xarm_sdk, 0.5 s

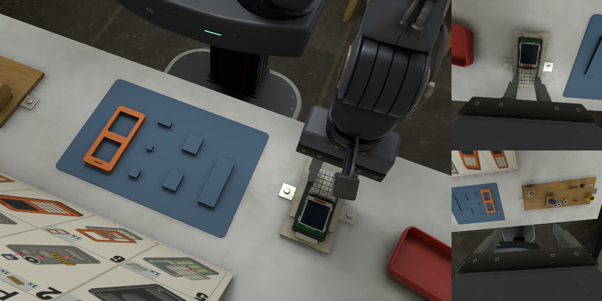R 427 -163 1075, 0 0 -100, 0 -100 0, 110. L 418 352 838, 0 0 -100, 1 -100 0, 33. Camera 735 313 1386, -47 -18 -87, -40 91 3
right.set_servo_cartesian([426.6, -162.6, 1075.0, 180.0, 0.1, 0.0])
right.set_gripper_position(850)
left.set_servo_cartesian([417.5, 352.1, 837.8, -179.7, 0.1, 0.9])
left.set_gripper_position(255)

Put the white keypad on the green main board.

left.set_servo_cartesian([413.8, 352.3, 835.0, -182.6, -0.1, 0.9])
left.set_gripper_position(210)
